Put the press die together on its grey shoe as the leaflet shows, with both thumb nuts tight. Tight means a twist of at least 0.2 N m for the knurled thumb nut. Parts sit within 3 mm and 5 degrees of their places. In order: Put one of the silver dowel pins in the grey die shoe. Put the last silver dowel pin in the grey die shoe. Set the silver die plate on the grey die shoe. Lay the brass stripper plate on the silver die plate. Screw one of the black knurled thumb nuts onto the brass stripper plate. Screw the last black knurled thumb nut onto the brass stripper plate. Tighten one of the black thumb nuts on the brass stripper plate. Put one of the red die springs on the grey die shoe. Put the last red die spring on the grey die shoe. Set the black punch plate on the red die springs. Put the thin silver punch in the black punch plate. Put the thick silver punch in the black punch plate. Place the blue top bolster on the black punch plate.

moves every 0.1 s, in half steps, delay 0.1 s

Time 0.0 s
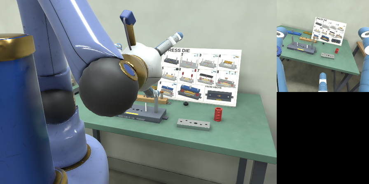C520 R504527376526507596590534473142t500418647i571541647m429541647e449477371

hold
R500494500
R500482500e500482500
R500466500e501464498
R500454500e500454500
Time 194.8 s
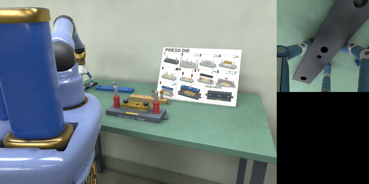C520 R409614595501600498591499458061t500467647i528530645m470530646e413514524

R501502498i488465491m511466491
hold
R502502497i490465491m509465491
Rt500541480i491465491m508465491
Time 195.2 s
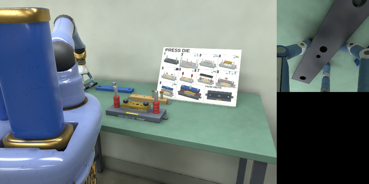C520 R410614595500600499591499458061t500466647i529529645m470528646e413514524

Ri493465492m506465492
R501502498i494465492m505465492
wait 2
R501500498
R501496498
R501492498
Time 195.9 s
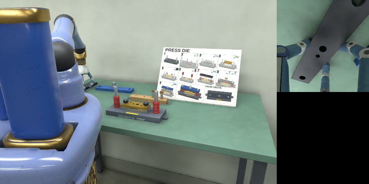C520 R410614595500600499591500458061t500464647i529527646m469527646e413513524

R501490498
R498486499
R498480499
R500474500t500544478i495466491m504467492
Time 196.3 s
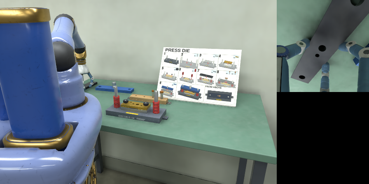C520 R410613595501600498591499458061t500463648i529526646m469525646e413513523

R503470499
R500466500
R501456498
R507454490500504500500
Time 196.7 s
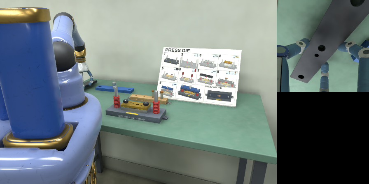C520 R410609595501600498591498458061t500462648i528525645m468524646e413510522

R516458480500508500500
R522464472500512500500
R527466465500514500500
R532466457500518500500
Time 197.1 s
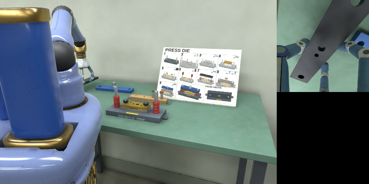C520 R414602591501600498588498452061t500462648i528525645m468524646e414500519

R539464451500520500500
R545464446500522500500
R548464441500524500500
R552464436500528500500t500546477i497466492
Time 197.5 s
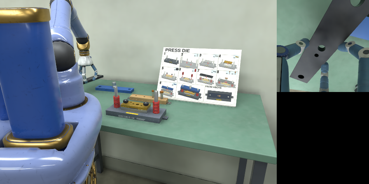C520 R422597580501600499579498439061t500462648i528525645m468524646e416488512

R553462434500528500500
R554464433500528500500
R555466431500528500500
R556466429498530499500
